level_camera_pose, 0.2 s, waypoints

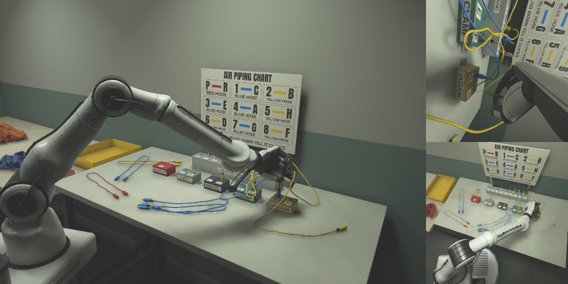R 305 481 1057, 88 47 -8, 10 -1 99, 0, tips 25 52 154, 27 79 156, 9 64 89, -15 61 79, -31 60 72. Base. Camera 596, 0 30 95, 100 -1 0
R576620514588547492510499599000t500500500i500500500m500500500r500500500l500500500 B500500500

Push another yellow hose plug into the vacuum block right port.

R576625514587549492510500600001t501507497i501493497r500501500l501500500
